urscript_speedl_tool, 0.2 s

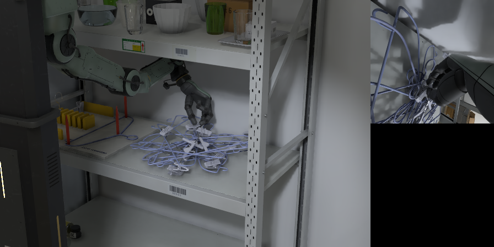R 43 801 2191, -4 72 -69, 93 28 24, 6, tips 19 46 145, 30 71 149, 8 71 148, -13 52 67. Base. Camera 901, 0 35 94, 100 1 0

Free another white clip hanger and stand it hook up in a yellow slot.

speedl(in_tool([-0.004, -0.001, -0.005, 0.00, 0.00, 0.00]), a=5)
rq_move(255)
set_thumb([0.003, 0.014, -0.005])
set_index([-0.001, -0.013, -0.006])
set_middle([0.000, -0.012, -0.007])
set_ring([0.000, 0.000, 0.000])
set_base([0.000, 0.000, 0.00])
